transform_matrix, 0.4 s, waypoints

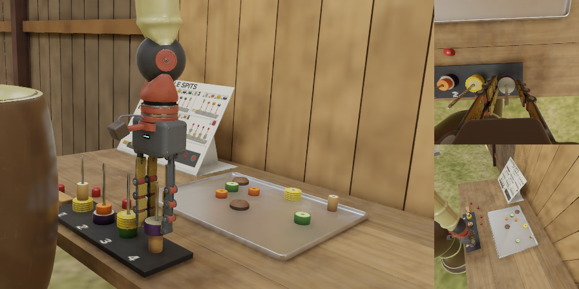R 328 -161 77, 0 0 -100, -1 -100 0, 44. Base. Camera -137 -728 372, 72 66 -21, 69 -73 5
matrix: 1.000 -0.011 -0.003 0.328 -0.011 -1.000 -0.001 -0.161 -0.003 0.001 -1.000 0.077; gripper: 0.044
base: 0.000 0.000 0.000

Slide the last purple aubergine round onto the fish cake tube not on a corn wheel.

matrix: 1.000 -0.010 -0.003 0.328 -0.010 -1.000 -0.001 -0.162 -0.003 0.001 -1.000 0.076; gripper: 0.057
